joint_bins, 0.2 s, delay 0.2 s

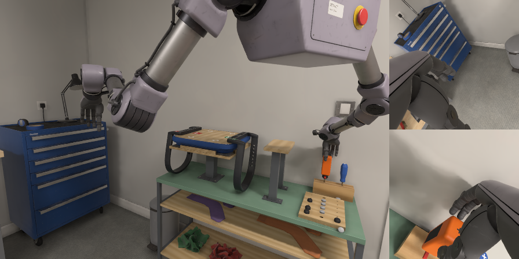R joints -13 46 64 15 -36 65, 312 -724 919, 0 0 -100, 50 -86 0, 56, tips 15 12 124, 24 82 126, 5 83 125, -14 82 122, -36 83 109. L joints 24 24 90 24 -77 0, 592 424 1121, 0 0 -100, -100 0 0, 96, tips 15 12 123, 26 -105 124, 5 -106 125, -16 -106 122, -40 -102 103. Torso joints 668. Base. Camera -350 486 1263, 86 -47 -17, -48 -88 2

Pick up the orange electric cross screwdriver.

137 123 113 125 136 122 147 128 128 128 128 128 128 128 128 128 128 128 128 128 128 128 128 128 128 128 128 128 255 128 128 128 128 128 128 128 128 128 128 128 128 128 128 128 128 128 128 128
